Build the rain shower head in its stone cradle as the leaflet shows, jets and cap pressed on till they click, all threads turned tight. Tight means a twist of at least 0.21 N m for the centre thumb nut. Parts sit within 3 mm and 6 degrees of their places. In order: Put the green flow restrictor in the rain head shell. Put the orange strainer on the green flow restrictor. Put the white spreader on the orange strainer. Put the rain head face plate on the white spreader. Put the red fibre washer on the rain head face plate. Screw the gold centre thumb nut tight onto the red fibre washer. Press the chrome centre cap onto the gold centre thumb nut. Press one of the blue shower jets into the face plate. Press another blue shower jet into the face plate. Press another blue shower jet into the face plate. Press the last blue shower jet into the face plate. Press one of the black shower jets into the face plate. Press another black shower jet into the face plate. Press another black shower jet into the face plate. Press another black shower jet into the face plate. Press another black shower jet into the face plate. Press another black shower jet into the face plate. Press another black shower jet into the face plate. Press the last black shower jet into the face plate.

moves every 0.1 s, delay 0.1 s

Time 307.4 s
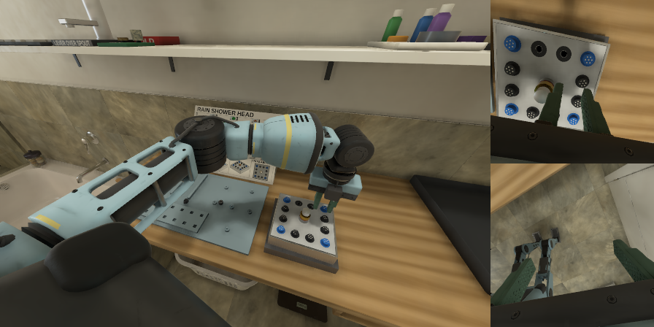C536 R610552221499600500585500447110e611509146 L550598332502600506592501461026e469541329 E532536

L448508517499514501500e450503514
L449512516498515502500e451506510
L449513517498516502500e451507507
L449511517499516501500e451505504
L448512517499516501500e452505501
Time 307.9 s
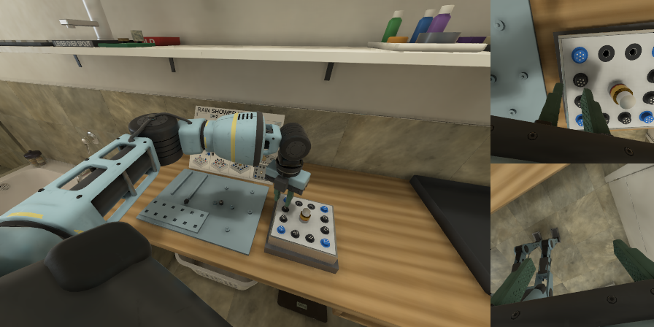C536 R610552222500600500585500447110e612509146 L522603341501600503577501436026e442544334 E532536

L449511517499516501500e454505498
L449510517499515501500e455504495
L449511517499514502500
L449511517499513502500
L451513516499511501500
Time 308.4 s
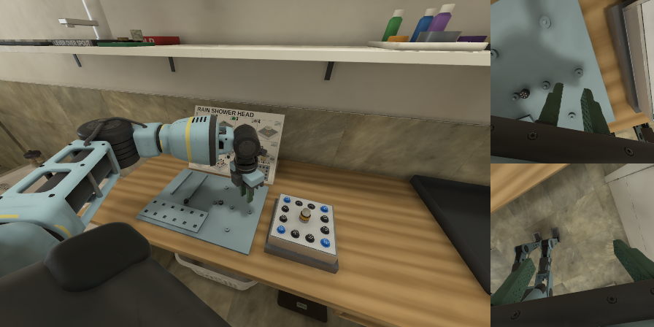C536 R610552221500600499585500447110e611508145 L494609350500600501556501417026e418547331 E532536

L456514515499509500500
L467515511
L478515507500501501500
L490510504
hold
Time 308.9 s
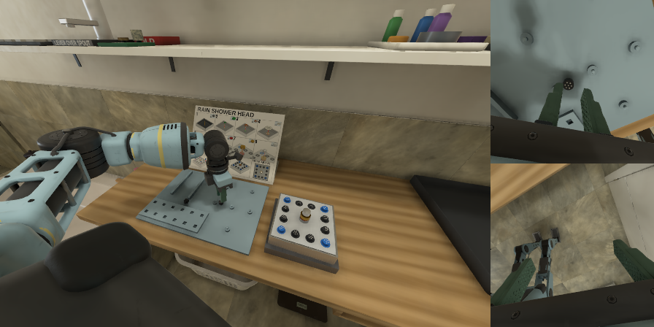C536 R610552221500600499585500447110e612508145 L477616356499600500547500412026e407549327 E532536

L500500500
hold
L500501500
L501507500e502499501
L501513500
L501514501
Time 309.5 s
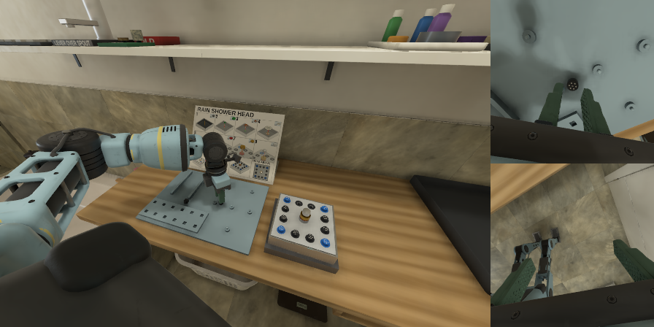C536 R610552221500600499585500447110e611508145 L476618356499600500547500412026e407549327 E532536

L500513500
L500508500
hold
hold
L500500500500500500474
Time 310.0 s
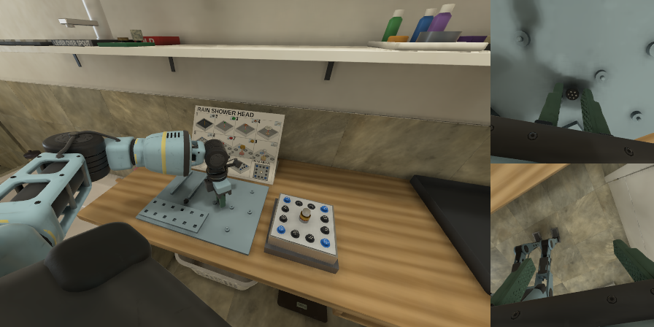C536 R610552221500600499585500447110e611508145 L476623356499600500547500412026e407551327 E532536

hold
hold
hold
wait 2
L500490500
L501480499
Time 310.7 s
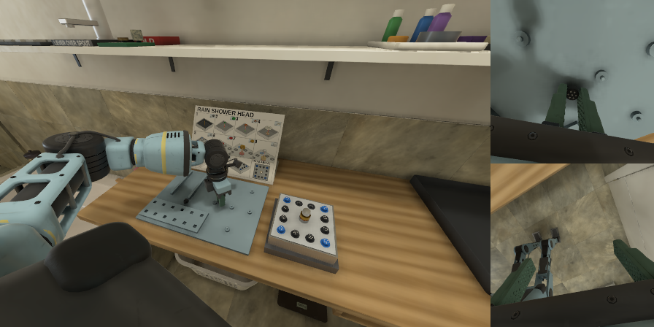C536 R610552221500600499585500447110e611508145 L476623356499600500547500412016e407551327 E532536

L508472498500499500500
L518471496500497500500
L532474494500494500500e525489510
L544479492500490500500e535490512
L550484490500487500500e541493512
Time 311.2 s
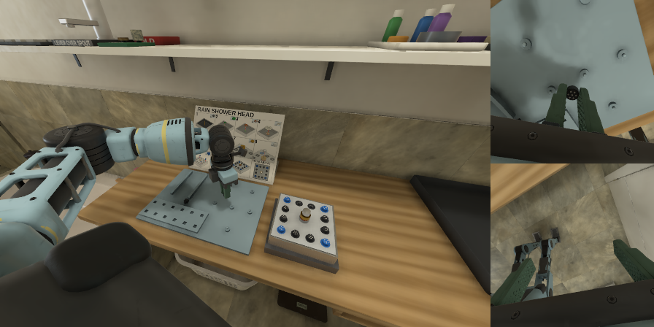C536 R610552221500600499585500447110e612508145 L484610355499600500552500414016e412547329 E532536

L552487490500485500500e546495511
L551489490500485500500e546495508
L552487490500484499500e547494505
L552488490500483499500
L552489490500483500500
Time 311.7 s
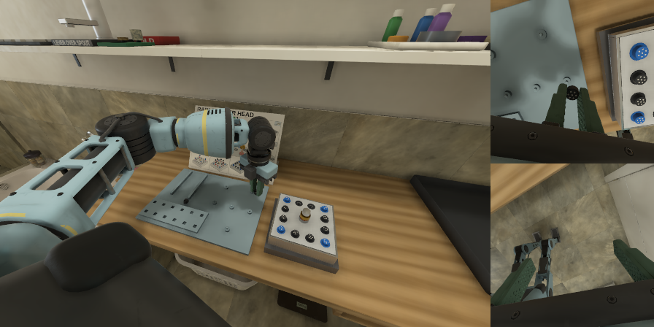C536 R610552221500600499585500447110e611508145 L511602349499600500573501432016e436543334 E532536

L552488490500484500500
L551488490500485500500
L551490490501486499500e551492488
L550496490501487499500
L542510492500490499500
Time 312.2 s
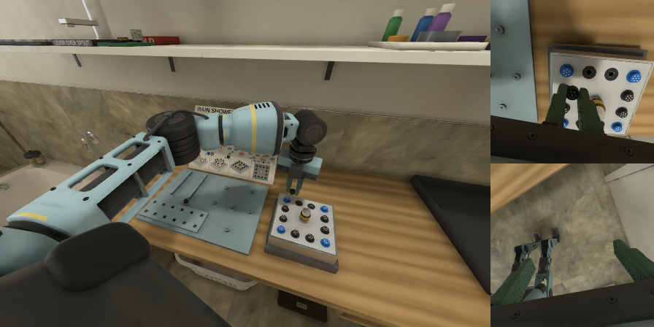C536 R610552221500600499585500447110e611508145 L539596344499600500590501456016e464541330 E532536

L531525494500493500500
L517526498
L506522499500499500500
L500512500
L500505500
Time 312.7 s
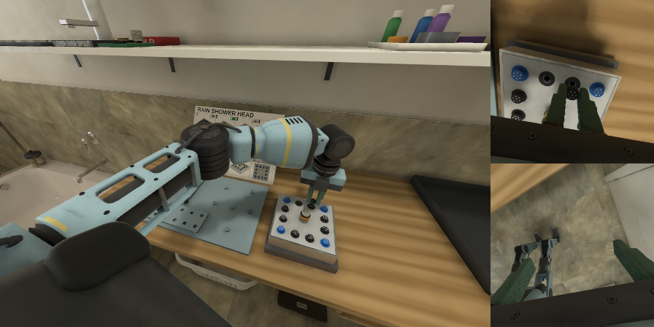C536 R610552222500600499585500447110e612508146 L553607341499600500594501467016e479547325 E532536

hold
L500500500
hold
L500502500
L500504501
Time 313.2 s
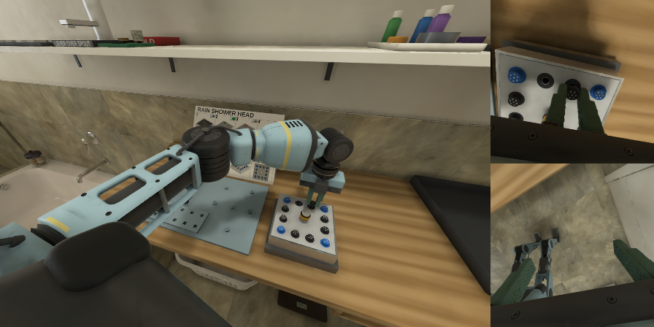C536 R610552222500600499585500447110e612509146 L554607341499600500594501467016e479547325 E532536

L500506501
L500507500
L500509499
L500510500
L500511500
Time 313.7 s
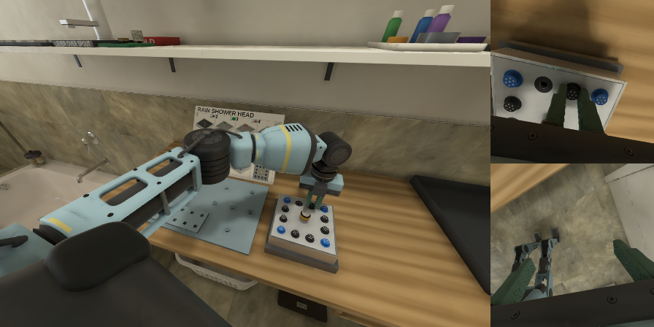C536 R610552222500600499585500447110e612509146 L554610342499600500594501467016e480549325 E532536

L500514500
hold
L500514500
hold
hold
L500506500
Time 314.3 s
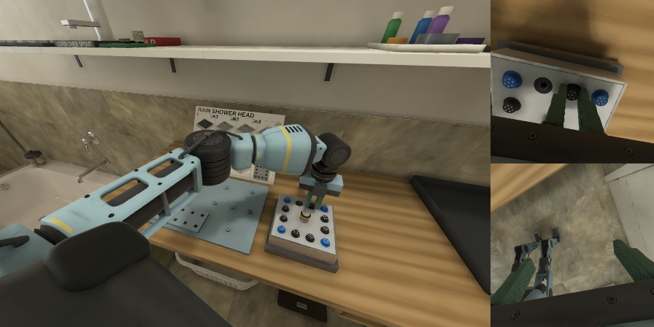C536 R611552222500600499585500447110e612509146 L554611342499600500594501467016e480549325 E532536

L500500500
L500499499
hold
L500498500
L500498500500500500500
